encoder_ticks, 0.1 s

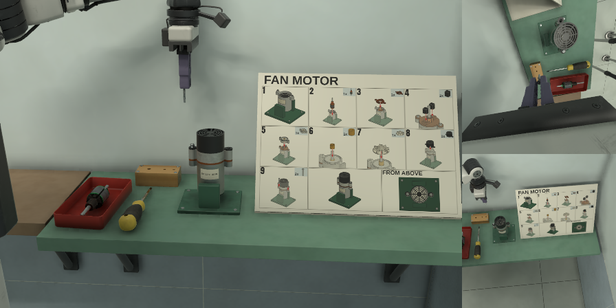R joints -11 105 85 72 77 100 28, 778 -265 248, 0 0 -100, -100 1 0, 8. Torso joints 627. Camera -285 -422 472, 94 5 -34, 6 -100 0
1920,3242,3010,2872,2926,3184,2362,8,627

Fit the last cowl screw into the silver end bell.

1963,3256,3004,2887,2911,3190,2302,6,627
